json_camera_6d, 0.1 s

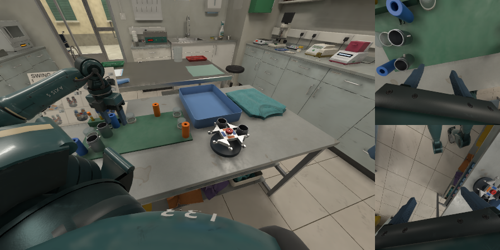R 351 64 170, 0 76 66, -82 -38 43, 110. L -297 -16 520, 1 76 66, 99 10 -13, 64. Base. Head 35 41. Camera 492, 0 -76 -66
{"right": {"position": [0.351, 0.064, 0.170], "rotation": [-0.573, 0.537, -0.620, -0.820, -0.376, 0.432], "gripper": 0.110}, "left": {"position": [-0.297, -0.016, 0.520], "rotation": [0.169, -0.647, 0.744, 0.986, 0.103, -0.134], "gripper": 0.064}, "base": [0.000, 0.000, 0.000], "head": [0.610, 0.714]}

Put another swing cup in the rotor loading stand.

{"right": {"position": [0.352, 0.064, 0.170], "rotation": [-0.573, 0.537, -0.620, -0.820, -0.376, 0.432], "gripper": 0.110}, "left": {"position": [-0.351, -0.005, 0.516], "rotation": [0.288, -0.627, 0.724, 0.958, 0.188, -0.218], "gripper": 0.064}, "base": [0.000, 0.000, 0.000], "head": [0.609, 0.714]}
